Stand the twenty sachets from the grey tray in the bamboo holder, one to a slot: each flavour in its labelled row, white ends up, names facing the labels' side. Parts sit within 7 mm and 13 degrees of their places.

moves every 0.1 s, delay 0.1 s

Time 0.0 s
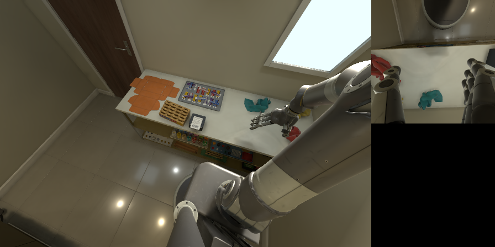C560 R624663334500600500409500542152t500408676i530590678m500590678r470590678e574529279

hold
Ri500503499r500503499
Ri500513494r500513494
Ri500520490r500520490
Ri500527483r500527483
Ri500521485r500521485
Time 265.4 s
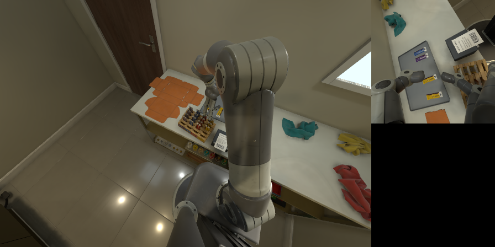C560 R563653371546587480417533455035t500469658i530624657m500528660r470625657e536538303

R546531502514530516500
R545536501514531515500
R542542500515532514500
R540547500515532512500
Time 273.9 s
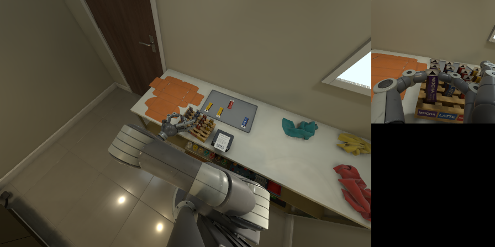C560 R493677368561501580579484440023t500474658i530613666m500521660r470612666e463583282

R500506500502500503500
R504508496504500506500
R507511494505500507500
R508514493506500507500
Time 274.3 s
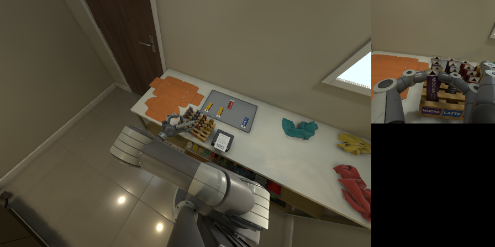C560 R493681368561501580579489440023t500474657i530613666m500521660r470612666e463586283

R506515495504500505500
R502513497502500503500
R501507499
hold
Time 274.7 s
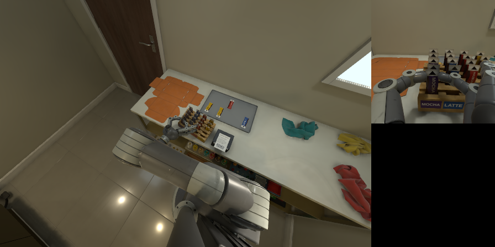C560 R495687366561500580580500439023t500474657i530613666m500521660r470612666e461592283

hold
hold
R499500499t500501500
Rt500499500m500499500
R497498496t500498500m500502500
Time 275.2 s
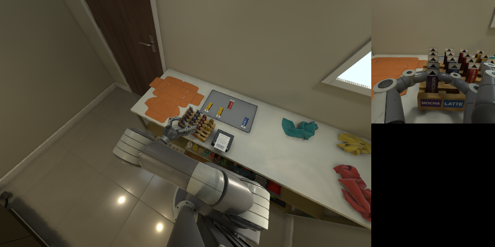C560 R495687366561501580580500439023t500474658i530613666m500521660r470612666e461592283

R495495493t500497500m500503500
R495486492501501501500t500496500m500505500e502487496
R497476493502502503500i500504497m500506500r500504497e505478495
R503465500506509509500i500508494r500508494e512468502
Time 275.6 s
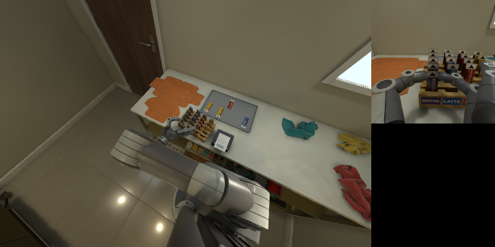C560 R494684363561501579579500439028t500472658i530613666m500524660r470612666e462589282

R508458507509517516500i500509493r500508494
R511460512511522522500i500507494r500506496
R513466514511524525500r500504497
R515470515511524525500r500503497
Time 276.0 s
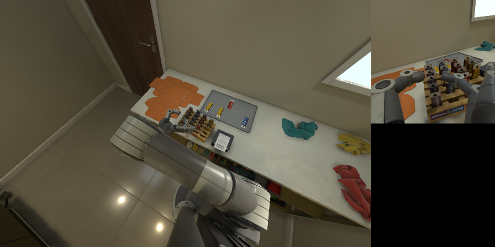C560 R497668365576508564561525425035t500470657i530622659m500528661r470621660e469574285

R517473517511524525500r500502498
R519477519511524525500i500501499
R521480520511524525500
R524483521511524525500r500501500
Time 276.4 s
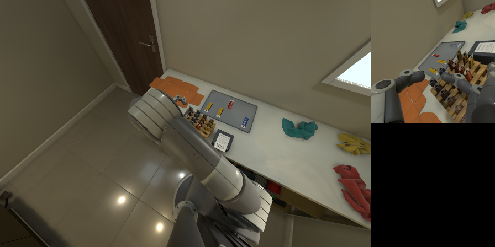C560 R505656373588535533508557418035t500470658i530624657m500528661r470624657e488559296

R525485522511524525500
R527488523511524525500
R529491523511524524500
R530494524511524524500
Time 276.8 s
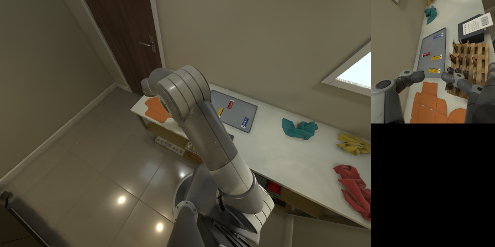C560 R517650382577563510456564437035t500470658i530625657m500528661r470625657e505551304

R530497525511524524500
R532501525512525524500
R532507525512525523500
R532515524511525523500
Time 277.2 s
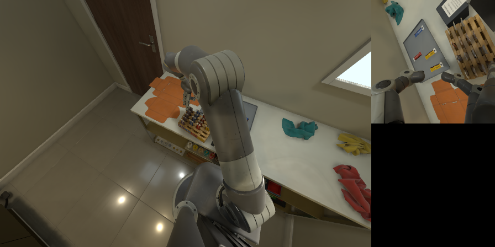C560 R530650393551586498417549473035t500470658i530625657m500528661r470625657e523547310

R530522522511526523500
R526531518510527522500
R521539514509527522500
R517546510509527521500
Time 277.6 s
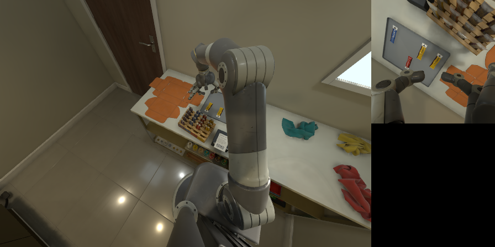C560 R540659401523597498403523512035t500470658i530625657m500528661r470625657e536549315

R513551507508527520500
R508556503504521515500
R504558502501512509500
R501555500500505504500
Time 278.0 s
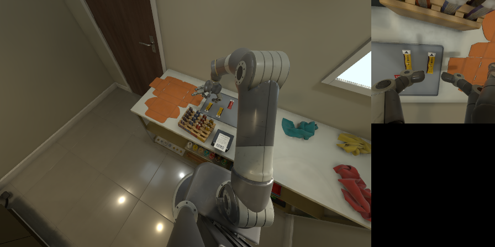C560 R546684406495600505415493552035t500470658i530625657m500528661r470625657e551559324

R500547498
R499537497
R499527498
R499515499
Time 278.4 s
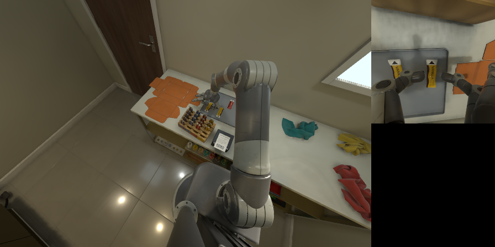C560 R546701406493600505416491554035t500470658i530625657m500528661r470625657e552566329

hold
hold
hold
hold
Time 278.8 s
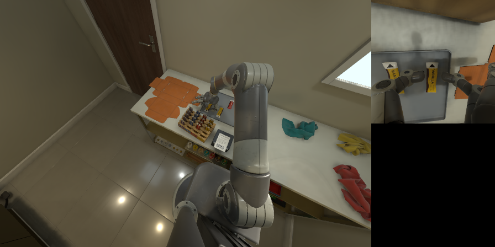C560 R546705405493600505416491554035t500470658i530625657m500528661r470625657e552568330

R499507497
R498514496
R498517497
R499514499
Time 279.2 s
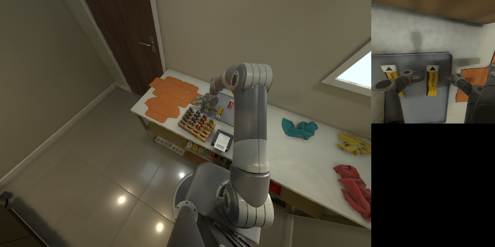C560 R545709404493600505416491554035t500470658i530625657m500528661r470625657e552571331

R500508499
hold
Rt500500501
hold
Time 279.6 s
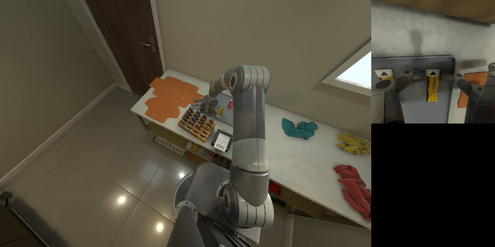C560 R545712404493600505416491554035t500470657i530625657m500528660r470625657e552572332

Rt500503501m500495500
R500502500t500504501
R501502500m500495500
R500502500t500504501m500495500
R500503500500500500500m500495500
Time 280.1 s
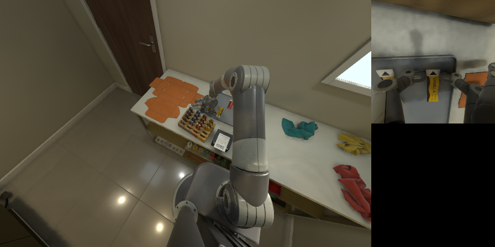C560 R546712404493600505416492554026t500473658i530625657m500522660r470625657e552572332

R500503500t500503500m500495500
Rt500500499i500499501m500498499r500499501
Ri500495505m500497498r500497503
Ri500494505r500495504
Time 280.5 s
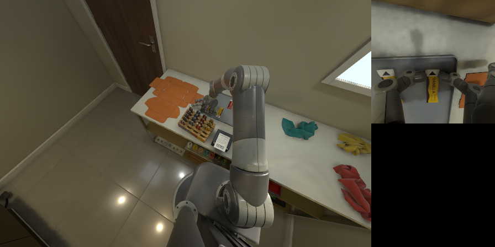C560 R546712404494600505416492554023t500474657i530624658m500520660r470624658e552572332

Rt500500501i500493505m500498499r500495504
Ri500497502r500496503
Ri500502498r500495504
Rr500494504
